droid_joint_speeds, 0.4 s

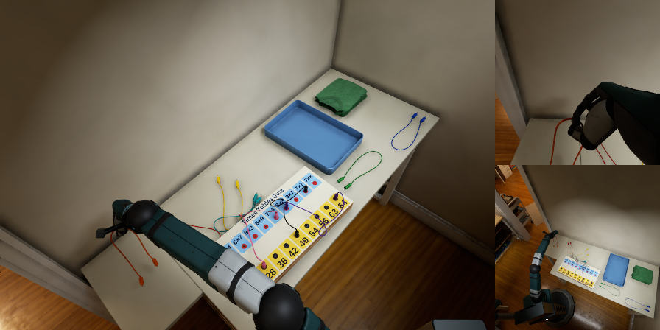R joints 33 34 59 41 44, 694 -374 295, 46 20 -87, 40 -92 0, 0, tips 18 39 107, 19 50 109, 6 45 63. Torso joints 486. Base. Camera 248 27 1098, 8 -61 -79, -100 -2 -8

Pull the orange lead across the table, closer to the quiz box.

[0.05, 0.12, 0.04, -0.20, 0.07, 1.00, 0.000, 0.000, 0.000, 0.000, 0.000, 0.000, 0.000, 0.000, 0.000, 0.000, 0.000, 0.000, 0.000]
